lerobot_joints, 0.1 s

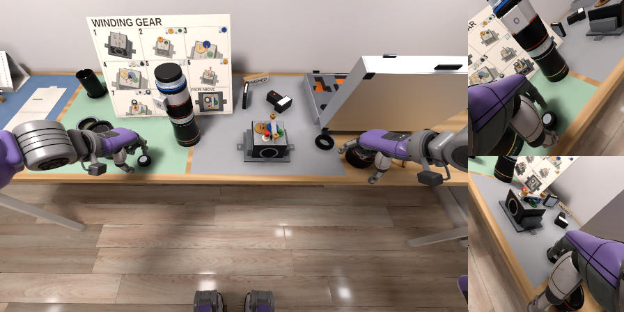R joints 29 88 -34 119 71 -31 6, 398 -320 83, 0 0 -100, 87 49 -1, 59, tips 15 -4 124, 15 97 125, 7 43 74, -10 40 66. L joints 93 78 -103 120 42 -35 45, 427 271 58, 0 0 -100, -94 35 0, 30, tips 15 -16 124, 15 -78 126, 6 -44 74, -10 -40 66. Torso joints 469. Base. Head 0 57. Camera 138 0 523, 54 0 -84, 0 -100 0
{"right_j1.pos": 28.6, "right_j2.pos": 88.3, "right_j3.pos": -33.9, "right_j4.pos": 119.4, "right_j5.pos": 70.5, "right_j6.pos": -31.3, "right_j7.pos": 6.2, "right_grip.pos": 62, "right_thumb_x.pos": 15.3, "right_thumb_y.pos": -3.6, "right_thumb_z.pos": 124.3, "right_index_x.pos": 14.8, "right_index_y.pos": 97.5, "right_index_z.pos": 125.4, "right_middle_x.pos": 6.5, "right_middle_y.pos": 43.5, "right_middle_z.pos": 73.8, "right_ring_x.pos": -9.8, "right_ring_y.pos": 40.3, "right_ring_z.pos": 65.8, "left_j1.pos": 93.5, "left_j2.pos": 77.8, "left_j3.pos": -103.5, "left_j4.pos": 120.0, "left_j5.pos": 41.9, "left_j6.pos": -35.0, "left_j7.pos": 45.5, "left_grip.pos": 31, "left_thumb_x.pos": 15.0, "left_thumb_y.pos": -15.9, "left_thumb_z.pos": 124.1, "left_index_x.pos": 15.0, "left_index_y.pos": -77.8, "left_index_z.pos": 125.6, "left_middle_x.pos": 6.3, "left_middle_y.pos": -43.9, "left_middle_z.pos": 74.1, "left_ring_x.pos": -9.9, "left_ring_y.pos": -40.2, "left_ring_z.pos": 65.6, "t1.pos": 468.7, "forward.pos": 0.0, "left.pos": 0.0, "turn_left.pos": 0.0, "pan.pos": 0.0, "tilt.pos": 57.1}

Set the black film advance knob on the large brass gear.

{"right_j1.pos": 28.6, "right_j2.pos": 88.3, "right_j3.pos": -33.9, "right_j4.pos": 119.4, "right_j5.pos": 70.5, "right_j6.pos": -31.3, "right_j7.pos": 6.2, "right_grip.pos": 62, "right_thumb_x.pos": 15.4, "right_thumb_y.pos": -3.7, "right_thumb_z.pos": 124.3, "right_index_x.pos": 14.9, "right_index_y.pos": 97.5, "right_index_z.pos": 125.5, "right_middle_x.pos": 6.5, "right_middle_y.pos": 43.5, "right_middle_z.pos": 73.6, "right_ring_x.pos": -9.8, "right_ring_y.pos": 40.1, "right_ring_z.pos": 65.5, "left_j1.pos": 93.3, "left_j2.pos": 77.1, "left_j3.pos": -103.5, "left_j4.pos": 118.8, "left_j5.pos": 42.1, "left_j6.pos": -34.4, "left_j7.pos": 45.2, "left_grip.pos": 31, "left_thumb_x.pos": 15.0, "left_thumb_y.pos": -15.9, "left_thumb_z.pos": 124.1, "left_index_x.pos": 15.1, "left_index_y.pos": -77.9, "left_index_z.pos": 125.6, "left_middle_x.pos": 6.2, "left_middle_y.pos": -43.9, "left_middle_z.pos": 73.7, "left_ring_x.pos": -9.9, "left_ring_y.pos": -40.4, "left_ring_z.pos": 65.4, "t1.pos": 468.7, "forward.pos": 0.1, "left.pos": 0.2, "turn_left.pos": 0.0, "pan.pos": 0.1, "tilt.pos": 57.1}
